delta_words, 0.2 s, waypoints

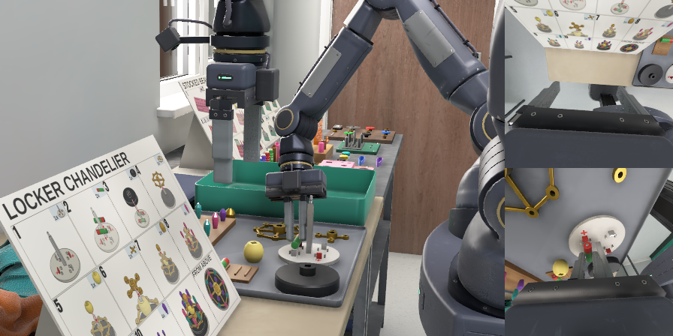R 92 413 1255, 0 86 -51, 95 -16 -26, 13. L -13 180 824, 0 100 0, 27 0 96, 110. Base. Camera 461, 0 22 98, 100 -2 0

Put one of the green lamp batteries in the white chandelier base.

R left 1 down 4 near 1 tipnear 1 close 13 L right 0 B500500500
